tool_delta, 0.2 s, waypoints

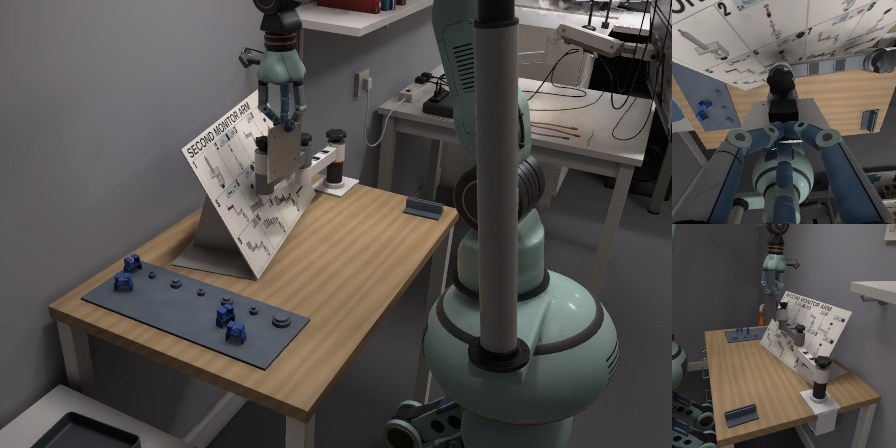R -83 458 1246, 5 100 -1, 89 -4 45, 0, tips 0 -6 146, 6 3 145, -9 6 147. Base. Camera 1529, 2 48 88, 100 -5 0

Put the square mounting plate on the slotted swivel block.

R500500502t500510495i488494492m515491491 B500500500
